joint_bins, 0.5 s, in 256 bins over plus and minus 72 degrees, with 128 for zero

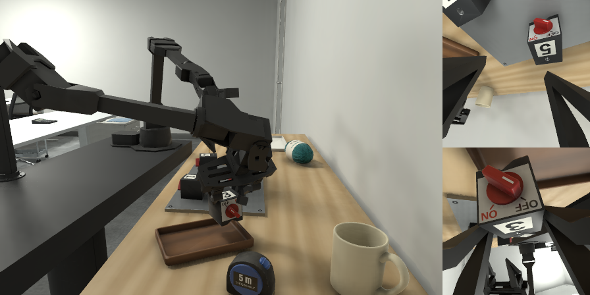R joints 24 48 55 40 87 -113, 489 -134 92, -38 53 -76, -77 -64 -6, 50. L joints 45 18 94 -4 39 8, 436 102 139, 38 -32 -87, 64 77 0, 66. Camera 612 -714 341, -21 95 -24, 98 22 0

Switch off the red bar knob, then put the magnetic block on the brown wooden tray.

128 129 133 126 126 128 152 128 128 128 128 128 128 255
